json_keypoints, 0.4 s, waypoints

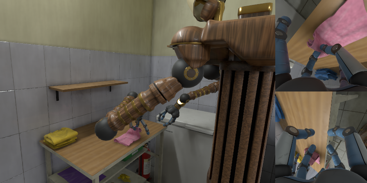R 455 -353 88, 57 14 -81, -63 70 -32, 60, tips 0 -40 179, 39 0 179, 0 40 179, -39 0 179. L 567 -83 87, 10 -30 -95, -1 95 -30, 4, tips 0 8 178, 115 0 177, 0 -16 180, -115 0 177. Base. Camera -132 897 592, 56 -81 -17, -82 -58 3
{"right": {"points": [386.6, -369.8, 184.7, 480.5, -381.1, 100.6, 429.5, -324.7, 74.5], "thumb": [0.0, -39.9, 179.1], "index": [39.4, 0.2, 178.6], "middle": [0.2, 40.1, 178.7], "ring": [-39.4, 0.4, 178.6]}, "left": {"points": [554.8, -46.9, 200.5, 567.1, -71.2, 83.0, 567.3, -94.3, 90.3], "thumb": [0.0, 7.9, 178.4], "index": [115.4, -0.1, 177.0], "middle": [-0.2, -15.9, 179.6], "ring": [-115.4, 0.2, 176.8]}, "base": [0.0, 0.0, 0.000]}

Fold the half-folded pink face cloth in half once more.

{"right": {"points": [386.8, -370.1, 184.3, 480.6, -381.3, 100.2, 429.8, -325.1, 74.2], "thumb": [0.0, -40.0, 179.1], "index": [38.7, 0.2, 178.7], "middle": [0.2, 40.2, 178.7], "ring": [-39.1, 0.4, 179.0]}, "left": {"points": [553.9, -41.7, 199.8, 567.5, -70.3, 83.6, 567.6, -89.2, 90.0], "thumb": [0.0, 0.2, 174.6], "index": [115.0, -0.2, 177.1], "middle": [-0.4, -1.4, 171.6], "ring": [-116.0, 0.2, 176.9]}}
